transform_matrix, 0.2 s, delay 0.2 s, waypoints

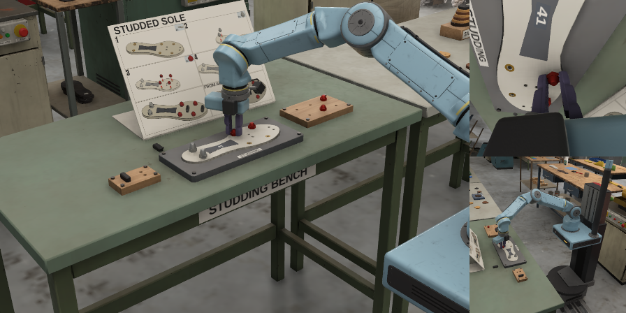R 713 146 917, 0 0 -100, 90 43 0, 16. Base. Camera -480 1065 1608, 71 -54 -45, -62 -79 -3
matrix: -0.433 0.901 0.004 0.713 0.901 0.433 -0.003 0.146 -0.004 0.002 -1.000 0.917; gripper: 0.016
base: 0.000 0.000 0.000

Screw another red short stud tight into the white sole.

matrix: 0.165 0.986 0.001 0.713 0.986 -0.165 -0.004 0.151 -0.004 0.002 -1.000 0.917; gripper: 0.001
